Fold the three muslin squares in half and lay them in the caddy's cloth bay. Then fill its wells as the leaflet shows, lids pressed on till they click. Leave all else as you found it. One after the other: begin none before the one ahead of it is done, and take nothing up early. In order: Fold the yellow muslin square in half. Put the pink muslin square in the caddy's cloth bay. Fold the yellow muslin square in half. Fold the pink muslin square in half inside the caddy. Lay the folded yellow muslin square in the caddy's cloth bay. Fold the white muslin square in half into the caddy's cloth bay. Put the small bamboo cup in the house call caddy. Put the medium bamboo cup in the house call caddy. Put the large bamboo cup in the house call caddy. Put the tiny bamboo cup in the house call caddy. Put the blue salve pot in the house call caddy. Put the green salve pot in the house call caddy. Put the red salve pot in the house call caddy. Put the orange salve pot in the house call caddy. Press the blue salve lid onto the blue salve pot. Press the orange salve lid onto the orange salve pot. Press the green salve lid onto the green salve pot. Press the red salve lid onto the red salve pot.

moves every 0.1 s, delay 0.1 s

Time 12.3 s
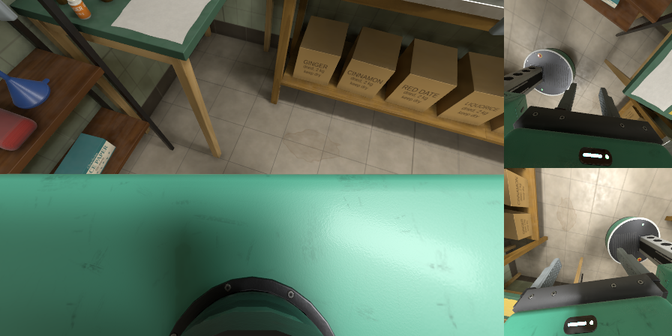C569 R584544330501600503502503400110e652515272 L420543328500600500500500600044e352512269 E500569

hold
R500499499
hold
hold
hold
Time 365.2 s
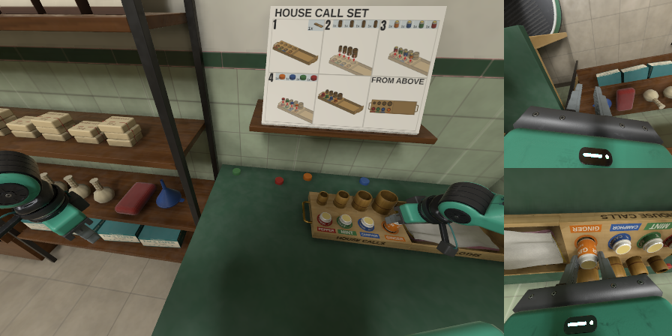C540 R615632342498591542400500496037e663553243 L404607314499599514411493546023e341552238 E492540

R500505499
R500505499
R500505499
R500505499
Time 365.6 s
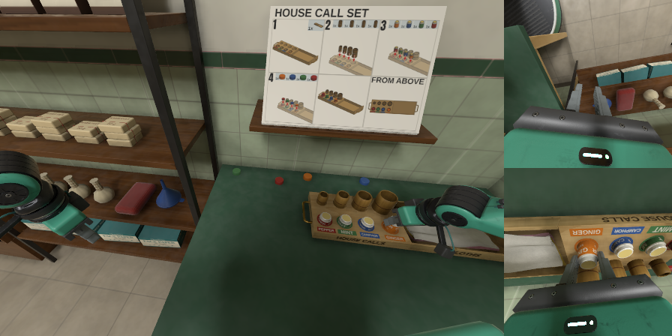C540 R615634342498591542400500496037e663553244 L404607314499599514411493546023e341552238 E492540

R500505499
R500505499
R500505499
R499505499
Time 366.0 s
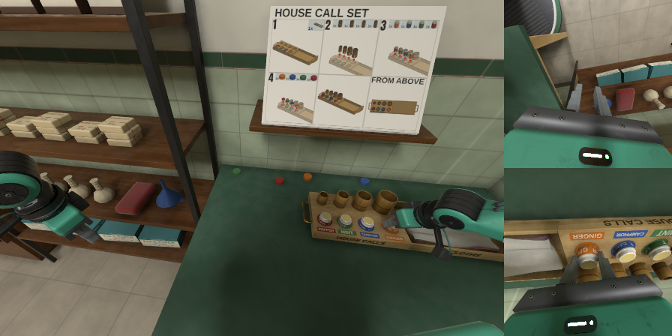C540 R615637342498591542400500496037e663554245 L404607314499599514411493546023e341552238 E492540

R499505499
R500503499
hold
hold
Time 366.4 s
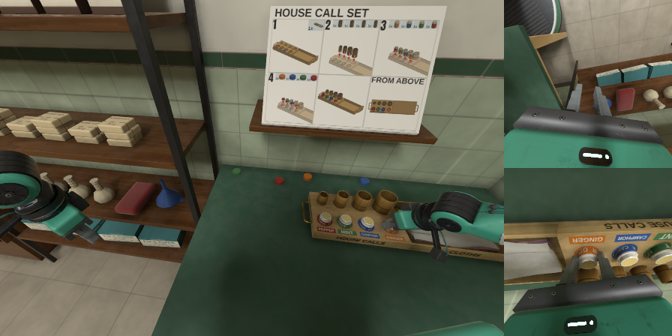C540 R615639342498590543400500496037e663554246 L404607314499599514411493546023e341552238 E492540

hold
R499499499500500500497
R499499499500500500497
R500499499500500500497
R500499499500500500497
R500499499500500500497
R500499499501500500497
R500499499501500500497
hold
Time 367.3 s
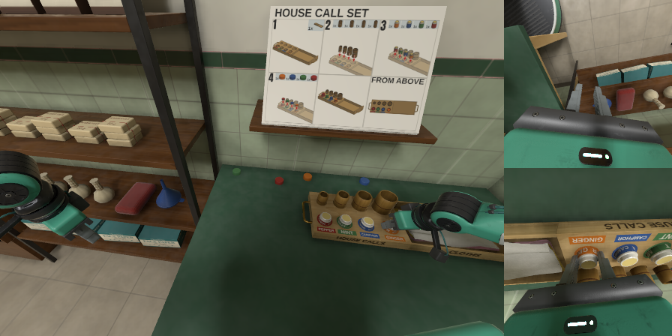C540 R615639342498590543400500496037e663554246 L404607314499599514411493546023e341552238 E492540

hold
R500499499500500500510
hold
hold
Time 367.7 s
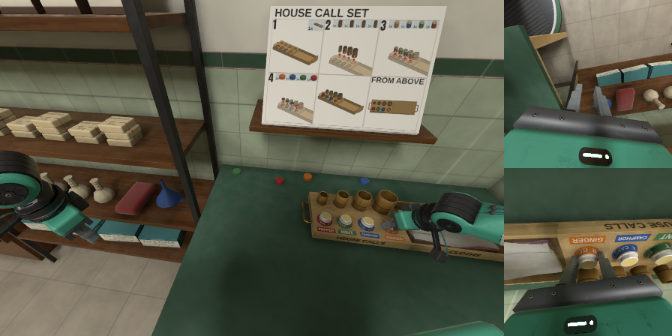C540 R615639342498590543400500496047e663554246 L404607314499599514411493546023e341552238 E492540

hold
R499495497
R500488494
R500480491
R500474489
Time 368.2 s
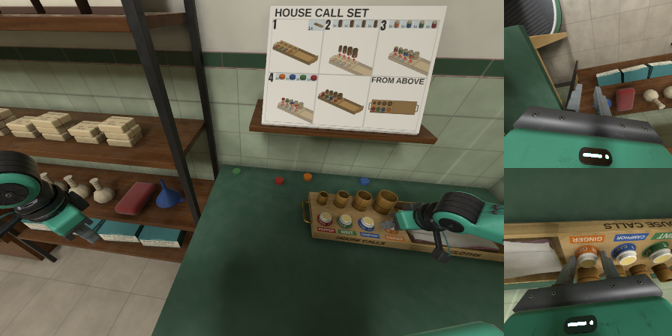C540 R615637341498590543400500496047e663553244 L404607314499599514411493546023e341552238 E492540

R500477490
R501487495
hold
hold
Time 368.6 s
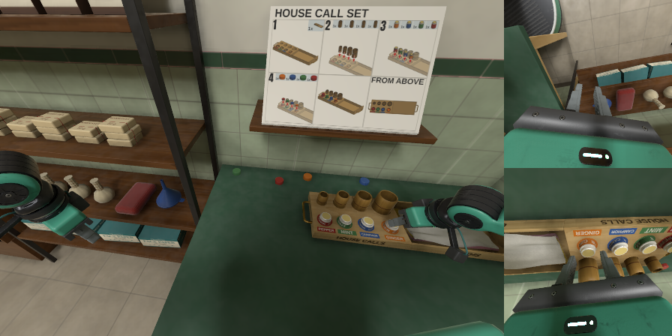C540 R616629338498590543400500496047e663550239 L404607314499599514411493546023e341552239 E492540

hold
R515499505499502500500
R532499511499505500500e500503499
R540499515499506500500
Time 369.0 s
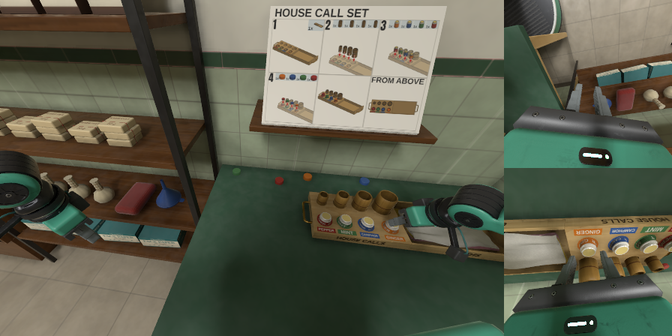C540 R618629339498591542400500497047e663550239 L404607314499599514411493546023e341552238 E492540

R539499516499506500503
R534500521499506500500
R530501527498506500504
R527502531498506500500
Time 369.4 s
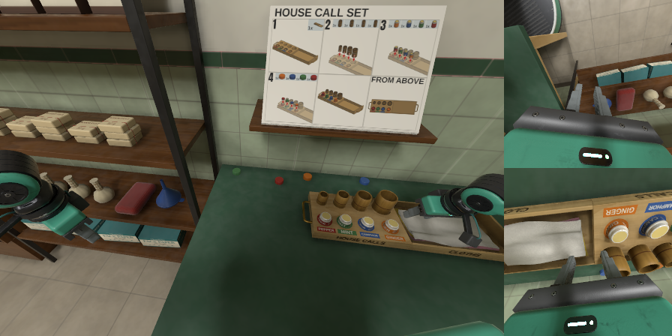C540 R633629347502591541400499506050e663551240 L404607314499599514411493546023e341552239 E492540

R525503532498506500500
R516505532497505500500
R506507532497503500500
R501509532497502500500
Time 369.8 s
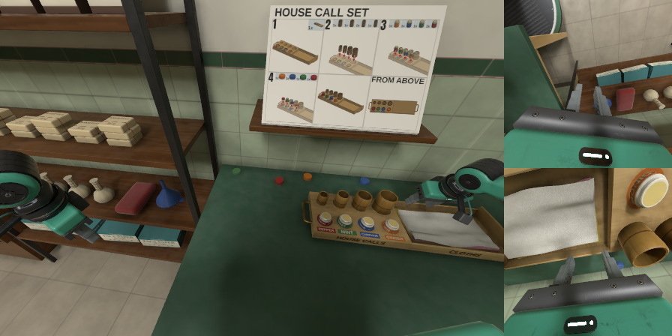C540 R643631360504593537401499514054e663557252 L404607314499599514411493546023e341552238 E492540

R500509532498502500500
R500509533498503500500
R498509533497503500500
R490510531497502500500
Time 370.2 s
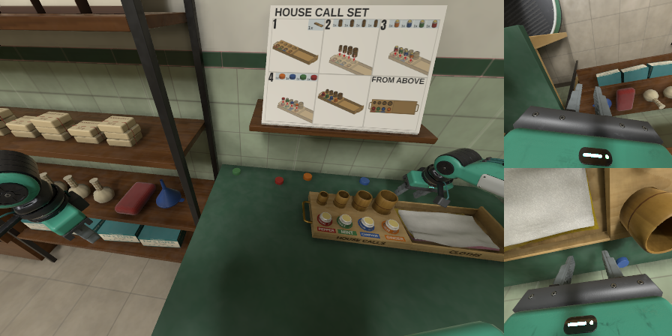C540 R644635374504594533401499517054e660564267 L404607314499599514411493546023e341552238 E492540

R480512529498501500500e487512536
R475512527499501500500e485512536
R475510526499501500500e484513534
R476510519498502500500
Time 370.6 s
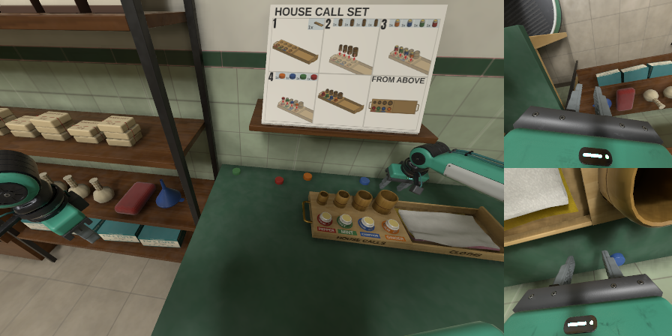C540 R637640387505596529402499519054e655570282 L404607314499599514411493546023e341552238 E492540

R478506513
R479503509499501500500
R480503507499501500500
R487502505
